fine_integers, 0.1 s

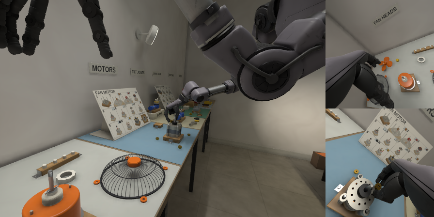R 363 -506 105, 0 -1 -100, 92 -38 0, 19, tips 15 29 125, 22 64 126, 5 64 125, -12 41 57, -28 39 52. L 602 157 394, 0 0 -100, -100 0 0, 96, tips 15 12 123, 26 -105 124, 5 -106 125, -16 -106 122, -40 -102 103. Base. Camera 468 399 360, -5 -98 -20, -100 4 5
36255,-50612,10545,26116,17405,-127,1934,1519,2936,12451,2195,6382,12552,500,6358,12478,-1159,4115,5707,-2759,3949,5174,60187,15684,39377,22194,-22204,-5,9600,1502,1197,12309,2592,-10541,12444,500,-10617,12530,-1612,-10638,12166,-3972,-10202,10318,0,0,0

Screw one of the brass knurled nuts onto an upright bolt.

36269,-50603,10645,22311,22064,20,1965,1501,2911,12454,2195,6479,12551,500,6363,12478,-1159,4015,6207,-2759,3849,5574,60244,15719,39419,22210,-22213,0,9600,1500,1195,12310,2592,-10540,12445,500,-10616,12531,-1612,-10638,12166,-3972,-10201,10319,9,-8,0
